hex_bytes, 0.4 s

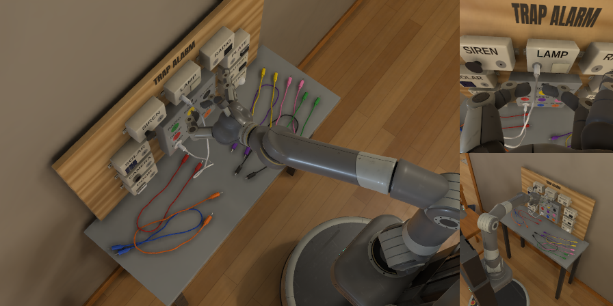R -56 1149 603, -71 41 57, 63 1 78, 19, tips 0 -22 158, 30 123 158, 0 20 160, -30 121 160. Base. Camera 1490, 2 92 38, 100 -3 0

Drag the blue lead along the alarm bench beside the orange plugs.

65B80A3A97F34B47FFE0B800800800800800800800800800800800800800800800
